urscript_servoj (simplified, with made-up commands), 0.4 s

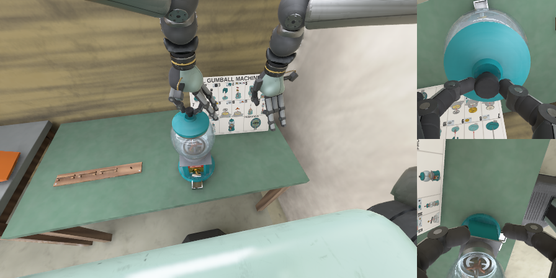R joints 134 41 -132 106 -71 27 -46, 520 -277 338, 1 0 -100, -97 -24 -1, 33, tips 0 -26 129, 23 98 133, 0 24 131, -23 100 132. L joints 136 1 -124 92 -56 46 71, 508 -18 388, -1 1 -100, 34 94 0, 23, tips 0 21 145, 23 -88 140, 0 -19 146, -23 -83 143. Torso joints 731. Base. Camera 125 -14 731, 59 -10 -80, -17 -99 0
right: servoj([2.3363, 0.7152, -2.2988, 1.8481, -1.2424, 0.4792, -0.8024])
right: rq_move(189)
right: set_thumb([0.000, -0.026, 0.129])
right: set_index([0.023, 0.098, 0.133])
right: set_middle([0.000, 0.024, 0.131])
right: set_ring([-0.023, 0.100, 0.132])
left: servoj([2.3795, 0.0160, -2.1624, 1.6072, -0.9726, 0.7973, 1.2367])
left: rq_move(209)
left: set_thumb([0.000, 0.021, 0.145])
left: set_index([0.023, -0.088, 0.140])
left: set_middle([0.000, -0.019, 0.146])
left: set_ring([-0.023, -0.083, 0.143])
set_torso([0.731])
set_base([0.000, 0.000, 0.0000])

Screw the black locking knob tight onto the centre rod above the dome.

right: servoj([2.3354, 0.7148, -2.2992, 1.8466, -1.2420, 0.4793, -0.8033])
right: set_index([0.023, 0.102, 0.129])
right: set_ring([-0.023, 0.104, 0.128])
left: servoj([2.4469, -0.0268, -2.2629, 1.6274, -0.8139, 0.8442, 0.5730])
left: rq_move(239)
left: set_thumb([0.000, 0.006, 0.139])
left: set_index([0.023, -0.084, 0.143])
left: set_middle([0.000, 0.003, 0.137])
left: set_ring([-0.023, -0.078, 0.145])
set_base([0.000, 0.000, -0.0001])
